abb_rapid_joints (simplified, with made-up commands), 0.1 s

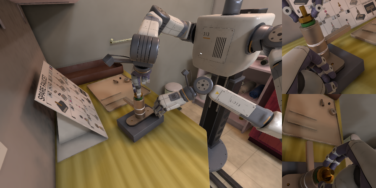R joints 107 -12 -119 47 113 -114 161, 576 1 1032, 2 1 -100, -36 -93 -1, 28, tips 16 25 124, 24 67 125, 6 69 125, -10 43 56, -22 42 50. L joints 37 39 -58 127 20 -61 68, 481 20 912, 15 -43 -89, -94 21 -26, 5, tips 15 -37 124, 21 -57 125, 4 -57 126, -13 -58 122, -28 -59 109. Torso joints 684. Base. Camera 781 407 1314, -40 -74 -54, -86 51 -6
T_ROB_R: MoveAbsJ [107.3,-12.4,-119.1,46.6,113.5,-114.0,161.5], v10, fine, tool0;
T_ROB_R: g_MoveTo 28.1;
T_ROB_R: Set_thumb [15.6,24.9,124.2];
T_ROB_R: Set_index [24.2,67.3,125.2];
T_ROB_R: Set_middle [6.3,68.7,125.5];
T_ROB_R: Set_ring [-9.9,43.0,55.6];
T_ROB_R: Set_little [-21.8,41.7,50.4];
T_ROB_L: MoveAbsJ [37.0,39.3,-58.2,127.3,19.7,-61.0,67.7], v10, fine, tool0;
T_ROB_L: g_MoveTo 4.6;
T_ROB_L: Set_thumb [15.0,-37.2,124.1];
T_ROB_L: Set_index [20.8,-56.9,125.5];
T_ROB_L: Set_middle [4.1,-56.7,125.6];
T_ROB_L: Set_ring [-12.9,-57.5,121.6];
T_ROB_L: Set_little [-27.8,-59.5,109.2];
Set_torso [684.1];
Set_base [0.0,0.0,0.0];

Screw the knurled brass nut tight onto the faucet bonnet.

T_ROB_R: MoveAbsJ [106.7,-5.9,-109.9,62.2,95.7,-110.6,147.0], v800, fine, tool0;
T_ROB_R: g_MoveTo 34.8;
T_ROB_R: Set_thumb [14.6,20.9,124.2];
T_ROB_R: Set_index [24.2,71.3,125.2];
T_ROB_R: Set_middle [6.3,73.7,125.5];
T_ROB_R: Set_ring [-10.4,42.6,55.9];
T_ROB_R: Set_little [-21.4,40.9,51.2];
T_ROB_L: MoveAbsJ [36.7,39.4,-58.4,126.8,20.1,-60.8,67.8], v50, fine, tool0;
T_ROB_L: g_MoveTo 4.8;
T_ROB_L: Set_thumb [15.0,-37.3,124.8];
T_ROB_L: Set_index [20.7,-57.3,125.8];
T_ROB_L: Set_middle [4.1,-57.2,125.8];
T_ROB_L: Set_ring [-13.1,-55.2,121.4];
T_ROB_L: Set_little [-27.8,-59.4,109.2];
